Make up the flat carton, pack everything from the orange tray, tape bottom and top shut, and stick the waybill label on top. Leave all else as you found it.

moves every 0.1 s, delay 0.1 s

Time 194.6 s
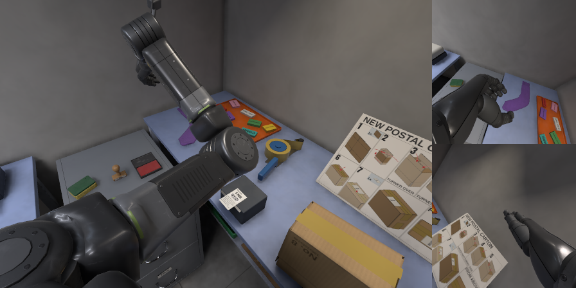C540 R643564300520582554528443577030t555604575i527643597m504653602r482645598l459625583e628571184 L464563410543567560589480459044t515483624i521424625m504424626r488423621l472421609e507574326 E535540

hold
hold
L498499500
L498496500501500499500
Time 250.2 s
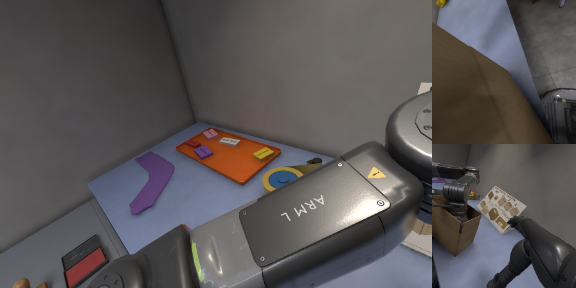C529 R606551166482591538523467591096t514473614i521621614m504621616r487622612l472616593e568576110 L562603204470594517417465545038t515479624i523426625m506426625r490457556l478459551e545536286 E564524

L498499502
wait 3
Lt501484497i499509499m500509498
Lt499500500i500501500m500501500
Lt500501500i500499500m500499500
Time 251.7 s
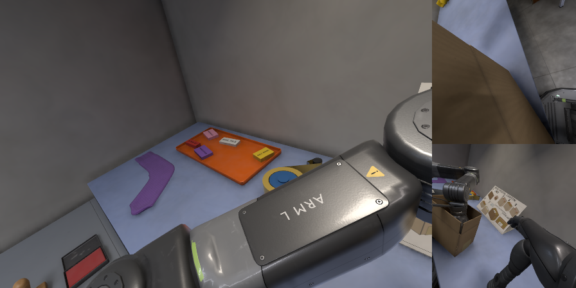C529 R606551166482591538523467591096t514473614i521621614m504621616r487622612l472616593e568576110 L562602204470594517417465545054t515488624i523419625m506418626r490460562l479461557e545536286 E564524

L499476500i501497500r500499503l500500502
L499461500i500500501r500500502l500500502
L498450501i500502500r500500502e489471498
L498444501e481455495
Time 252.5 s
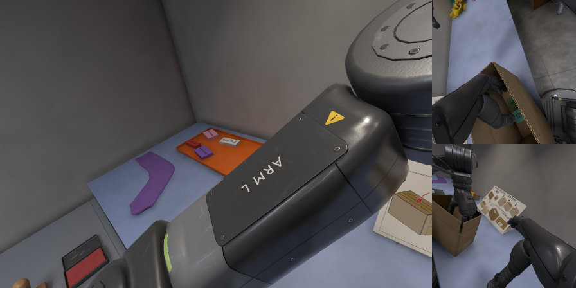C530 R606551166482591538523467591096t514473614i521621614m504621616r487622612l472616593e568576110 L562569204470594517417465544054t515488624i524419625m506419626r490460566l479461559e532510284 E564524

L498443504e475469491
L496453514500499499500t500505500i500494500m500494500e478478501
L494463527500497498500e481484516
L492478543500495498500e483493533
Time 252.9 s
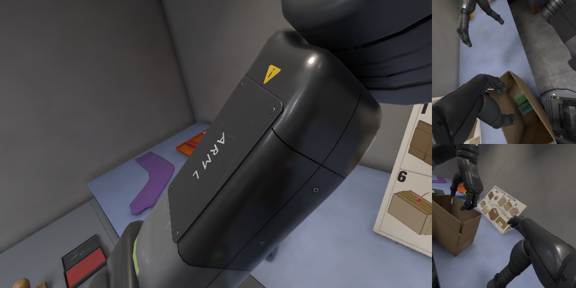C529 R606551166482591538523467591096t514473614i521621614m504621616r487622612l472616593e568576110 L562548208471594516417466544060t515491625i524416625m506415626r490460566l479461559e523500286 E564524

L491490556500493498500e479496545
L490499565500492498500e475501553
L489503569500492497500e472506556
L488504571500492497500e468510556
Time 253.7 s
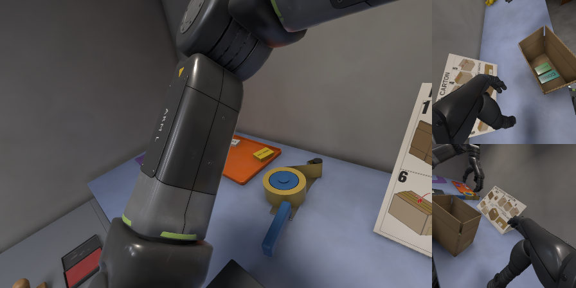C530 R606551166482591538523467591096t514473614i521621614m504621616r487622612l472616593e568576109 L554547259475596510407474525065t515493624i524413625m506413626r490460566l479461559e497507328 E564524

L483508570500492498500e455527539
L481508569501492497500e454529534
L479509569501492497500e452533530
L477510568501492497500e452535525
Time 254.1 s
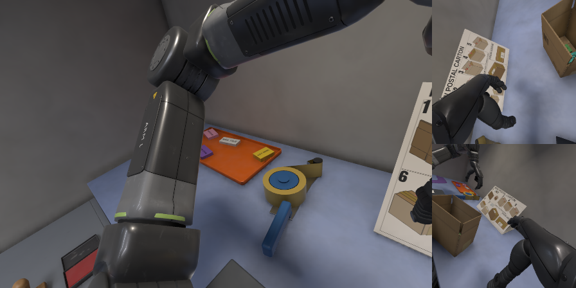C530 R606551165482591538523467591096t514473614i521621614m504621616r487622612l472616593e568576109 L547551290479597507403478513065t515493624i524413625m506413626r490460566l479461559e478519343 E564524

L476511567501492497500e452538521
L474512566501492497500e453538515
L472513565500492497500e453539510
L471513565500491497500e454538505
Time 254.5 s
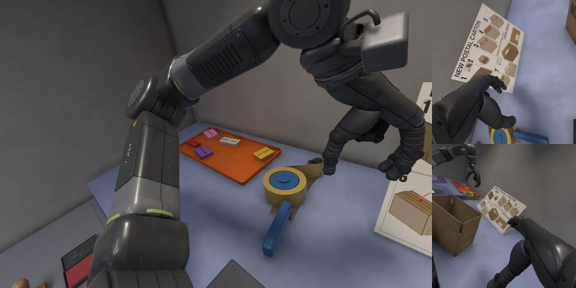C530 R606551165482591538523467591096t514473614i521621614m504621616r487622612l472616593e568576109 L539556313482598505402482503065t515493624i524413625m506413626r490460566l479461559e458535349 E564524

L470514565501491497500
L468514563501492497500
L466514561501492497500
L465514561501492497500
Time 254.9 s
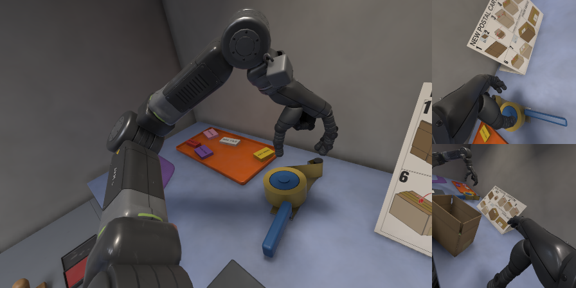C530 R606551165482591538523467591096t514473614i521621614m504621616r487622612l472616593e568576109 L526563343486599503401487490065t515493624i524413625m506413626r490460566l479461559e442551349 E564524

L464513560501492497500
L462513559500492498500
L460514558500491498500
L460514557501492497500e482520489
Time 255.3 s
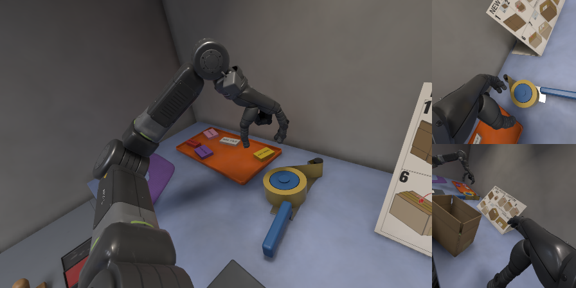C530 R606551165482591538523467591096t514473614i521621614m504621616r487622612l472616593e568576109 L511568367490599501403490479065t515493624i524413625m506413626r490460566l479461559e431561345 E564524

L459514556501492497500e487519491
L457514556501492497500
L456513555501492497500
L455513554501492497500
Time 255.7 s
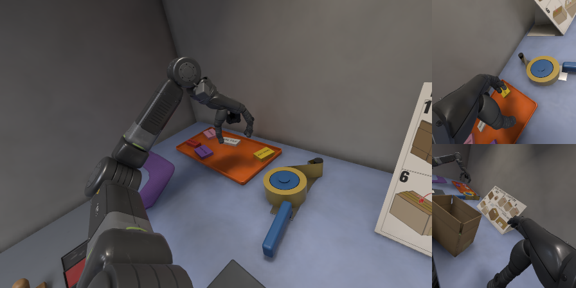C530 R606550165482591538523467591096t514473614i521621614m504621616r487622612l472616593e568576109 L494575390494600500405495468065t515493624i524413625m506413626r490460566l479461559e426568341 E564524

L455513553501492497500
L455514554501492498500e503499501
L456513553501492498500e509495506
L462514546501493498500
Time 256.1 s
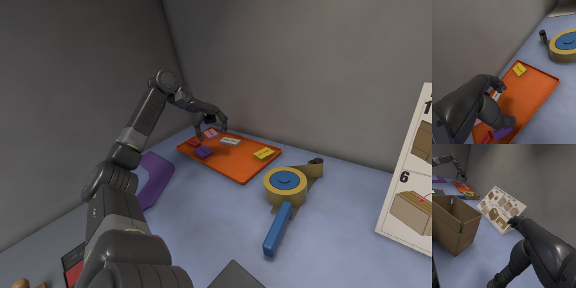C530 R606550165482591538523467591096t514473614i521621614m504621616r487622612l472616593e569576109 L476581412498600500410498457065t515493624i524413625m506413626r490460566l479461559e427567342 E564524

L473517533501495498500
L485514519501497499500
L494506508501498500500
hold
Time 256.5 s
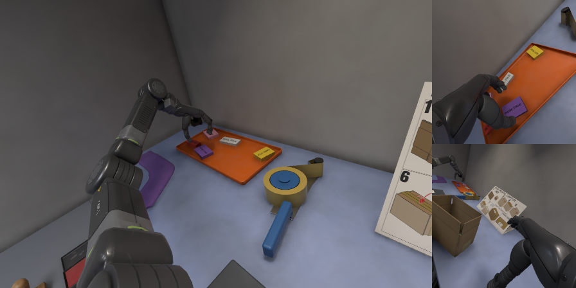C530 R606550165482591538523467591096t514473614i521621614m504621616r487622612l472616593e568576109 L468586421500600500412500453065t515493624i524413625m506413626r490460566l479461559e429565343 E564524

hold
hold
hold
hold
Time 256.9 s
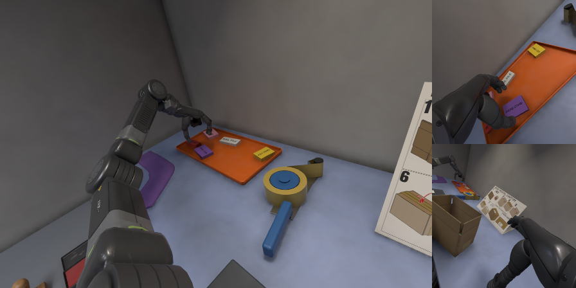C530 R606550165482591538523467591096t514473614i521621614m504621616r487622612l472616593e568576109 L468586421500600500412500453065t515493624i524413625m506413626r490460566l479461559e429565343 E564524

L501499499
L502499498
hold
hold
hold
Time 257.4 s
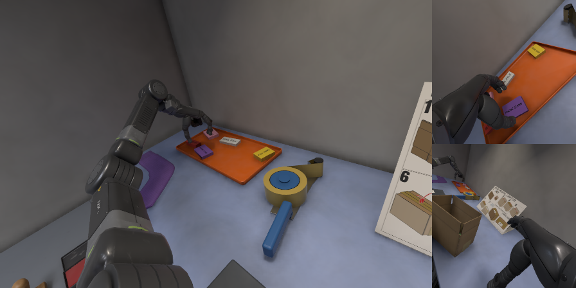C530 R606550165482591538523467591096t514473614i521621614m504621616r487622612l472616593e568576109 L469586421500600500412500453065t515493624i524413625m506413626r490460566l479461559e428565343 E564524

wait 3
L500513501
L499528502
L499536503
L500532502
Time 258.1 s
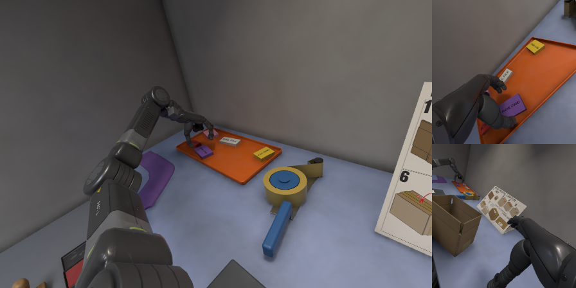C530 R606550165482591538523467591096t514473614i521621614m504621616r487622612l472616593e568576109 L469597422500600500412500453065t515493624i524413625m506413626r490460566l479461559e427567342 E564524

L499527501
L499520500
L500511499
Lt501492500i500506500m500506500
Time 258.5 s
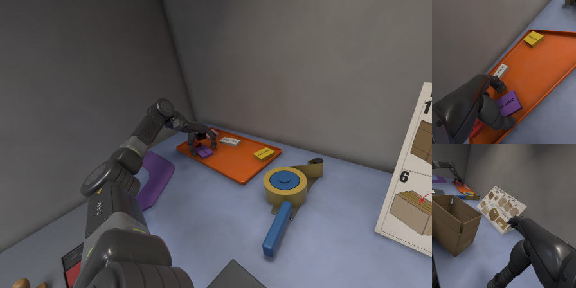C529 R606551165482591538523467591096t514473614i521621614m504621616r487622612l472616593e568576110 L469602423500600500412500453067t513495624i524413625m506413626r490460566l479461559e426568342 E564524

Lt502486500i500512500m500511499
L497510501500500499500i500512500m500512499
Lt503486501i500505500m500505500
L498510502i500504500m500504500
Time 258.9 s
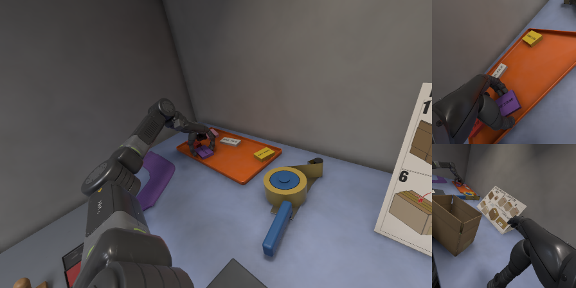C529 R606551165482591538523467591096t514473614i521621614m504621616r487622612l472616593e568576110 L469602423498600500412498453053t513492624i524425625m506424625r490460566l479461559e427568343 E564524

hold
hold
hold
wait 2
Lt502495500i499502500m500501500
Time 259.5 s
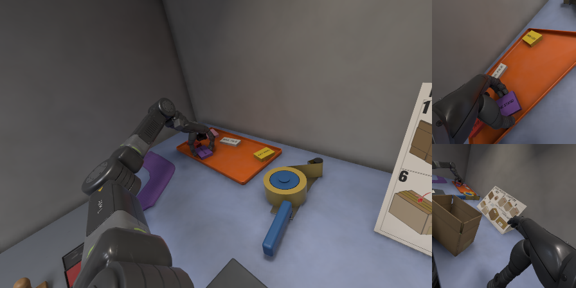C529 R606551165482591538523467591096t514473614i521621614m504621616r487622612l472616593e568576110 L469602423498600500412498453051t513493625i524427625m506427625r490460566l479461559e427567343 E564524

Lt503485499i499507499m500506499r500500498l500500498
Lt503472496i499512497m500511497r500500497
Lt504462493i499514496m500514495r500500497l501500497
Lt504462492i499509497r500500497
Lt502496501i500490503m500489504r500500502l500500502
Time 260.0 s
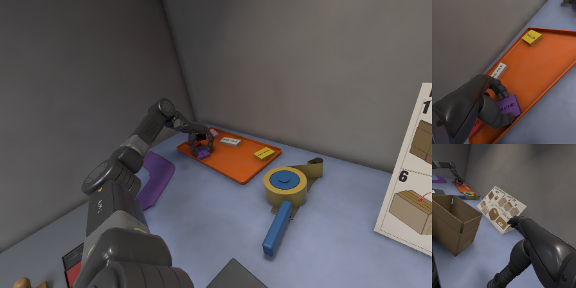C530 R606551165482591538523467591096t514473614i521621614m504621616r487622612l472616593e569576110 L469603423499600500412499453028t512481624i524435623m506441620r490460563l479461556e426568342 E564524

Lt503497501i500490502r500500502l500500502
Lt504498501i500489502r500500502
Li501489502m501492503r500500502l500500501
Lt505498501i500499501m501491503
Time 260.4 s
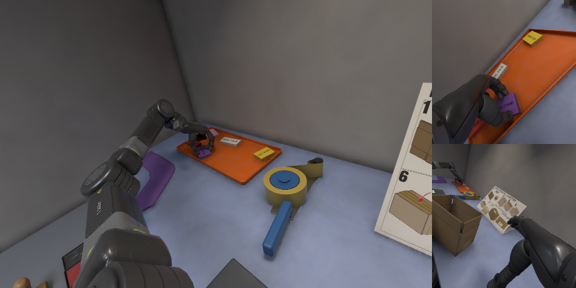C529 R606551165482591538523467591096t514473614i521621614m504621616r487622612l472616593e568576110 L469602423500600501412500453036t512480624i524425626m506433623r490460565l479461558e426568342 E564524

Li500503500m501490503
Lt505497500i500504499m500489503
L499506501t506497500m500489503
L500502501
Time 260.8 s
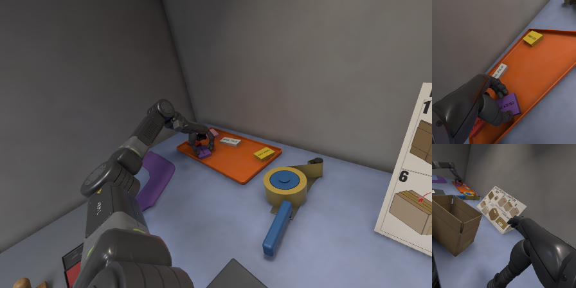C530 R606551165482591538523467591096t514473614i521621614m504621616r487622612l472616593e569576110 L469602423500600501412500453036t514480625i524427625m506430624r490460566l479461559e426568342 E564524

L503502503m500490503
L506502504t504498500
L509502504m500503500
L509500504m500506499
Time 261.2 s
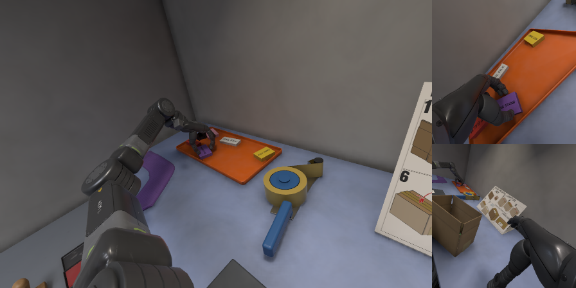C530 R606550165482591538523467591096t514473614i521621614m504621616r487622612l472616593e568576109 L470602424500600500412500453041t518480625i524427625m506420627r490460566l479461559e428567342 E564524

L506491503t501496499m500506498
L503483502t499500499i500497500m500500499
L501484500t497509500i500491500m500492500
L500491499t497516500i500486500m500487500
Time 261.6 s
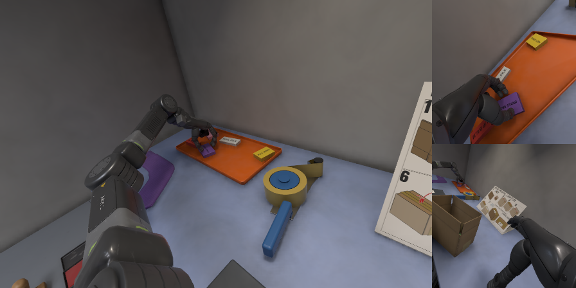C530 R606550165482591538523467591096t514473614i521621614m504621616r487622612l472616593e568576109 L472598424500600500412500453042t517481624i524423625m506423625r490460566l479461559e429565343 E564524

hold
hold
Lt499503500m500498500
hold
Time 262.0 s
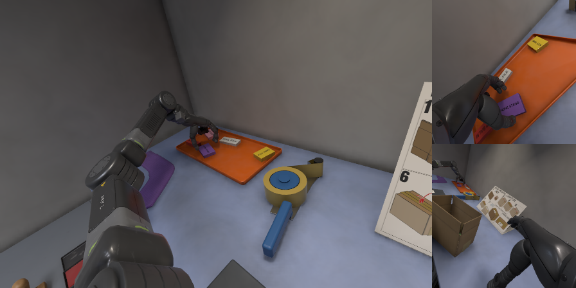C530 R606550165482591538523467591096t514473614i521621614m504621616r487622612l472616593e568576109 L472597425500600500412500453066t515494624i524413625m506413625r490460566l479461559e429565343 E564524

hold
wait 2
L499503498500505500500
L497508497500509500500
L497511497500509500500
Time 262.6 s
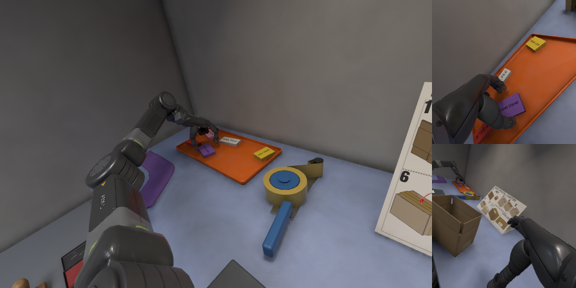C530 R606550165482591538523467591096t514473614i521621614m504621616r487622612l472616593e568576109 L472599424500600500409500458066t515494624i524413625m506413625r490460566l479461559e430564344 E564524

L498512498500506500500
L499512499
L499512499
L499508499
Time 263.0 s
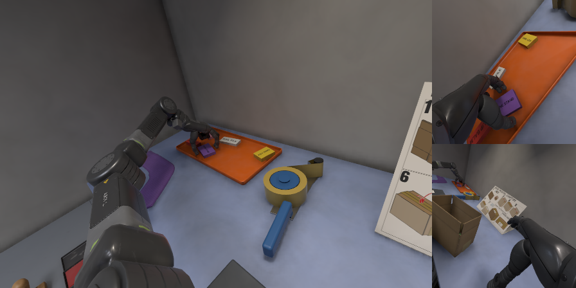C530 R606550165482591538523467591096t514473614i521621614m504621616r487622612l472616593e568576109 L471605424500600500407500463066t515494624i524413625m506413625r490460566l479461559e430564344 E564524

hold
hold
Lt500496500i500503500m500503500
Lt500491500i500509500m500508500
Lt500488500i500512500m500512500
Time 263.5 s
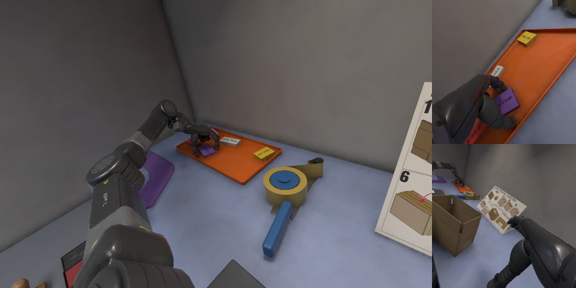C530 R606550165482591538523467591096t514473614i521621614m504621616r487622612l472616593e568576109 L471605424500600500407500463059t515490624i524416625m506416625r490460566l479461559e430564343 E564524

Lt500493500i500507500m500508500
Lt500491499i499504499m500504499r500500499
Lt501479496i499508499m500508498r500500497l500500498
Lt503468492i499514498m500513496l501500497
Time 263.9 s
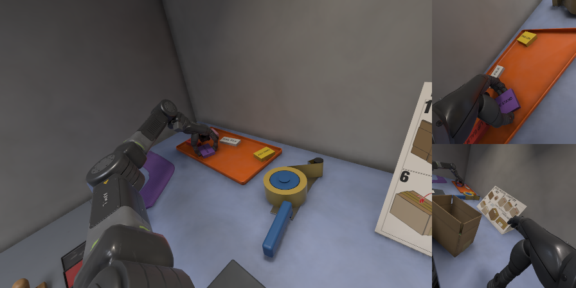C530 R606550165482591538523467591096t514473614i521621614m504621616r487622612l472616593e568576109 L471605424500600500407500463045t515483624i523423625m506422625r490460565l478461559e430564343 E564524

Li499515498m499514496r500500497
Lt503468491i498518496m499517495r500500497l501499498
Lr500500497l500500498
Lr500500497l500500498
